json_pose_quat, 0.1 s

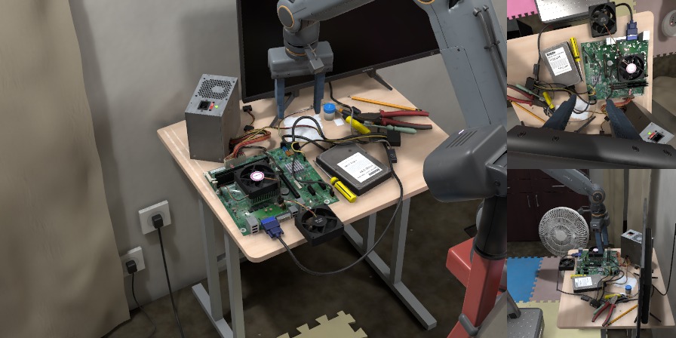R 707 63 164, 10 -3 -99, 31 95 0, 70. Camera -564 814 1312, 67 -33 -67, -48 -88 -4
{"arm": {"position": [0.707, 0.063, 0.164], "rotation": [0.053, 0.159, 0.986, -0.007], "gripper": 0.070}}

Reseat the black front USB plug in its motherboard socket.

{"done": true}
